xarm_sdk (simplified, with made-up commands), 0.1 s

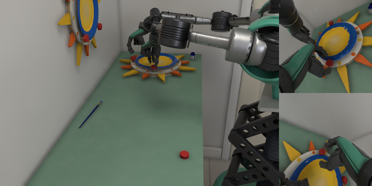R 724 -155 91, 0 -1 -100, 100 -6 0, 43, tips 14 17 124, 24 76 125, 7 76 125, -10 40 66, -21 39 60. L 592 -89 76, 0 0 -100, -73 68 0, 40, tips 14 -19 124, 23 -74 125, 6 -74 125, -10 -41 61, -22 -40 55. Base. Camera 18 1131 603, 42 -78 -46, -89 -46 -3
right.set_servo_cartesian([724.5, -154.6, 90.5, -179.9, 0.3, 86.5])
right.set_gripper_position(385)
right.move_thumb(14.5, 17.3, 124.1)
right.move_index(23.6, 75.8, 125.2)
right.move_middle(6.5, 75.7, 125.4)
right.move_ring(-9.6, 40.1, 66.4)
right.move_little(-21.3, 39.4, 59.6)
left.set_servo_cartesian([592.5, -89.2, 75.7, 180.0, -0.1, -133.2])
left.set_gripper_position(351)
left.move_thumb(14.4, -19.4, 124.0)
left.move_index(23.4, -74.1, 125.4)
left.move_middle(5.8, -74.0, 125.1)
left.move_ring(-9.7, -41.5, 60.9)
left.move_little(-21.6, -39.7, 54.7)
base.move(0.0, 0.0, 0.0)

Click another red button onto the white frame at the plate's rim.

right.set_servo_cartesian([724.3, -154.5, 90.6, -179.9, 0.3, 86.5])
right.set_gripper_position(384)
right.move_thumb(14.6, 17.3, 124.1)
right.move_index(23.4, 76.4, 125.0)
right.move_middle(6.6, 76.3, 125.4)
right.move_ring(-9.7, 40.2, 65.8)
right.move_little(-21.0, 39.5, 59.1)
left.set_servo_cartesian([583.6, -81.5, 82.2, 179.9, -0.2, -133.2])
left.set_gripper_position(358)
left.move_thumb(14.6, -18.1, 124.0)
left.move_index(23.4, -74.5, 125.4)
left.move_middle(5.8, -73.7, 125.0)
left.move_ring(-9.7, -40.5, 65.9)
left.move_little(-21.6, -38.7, 58.6)
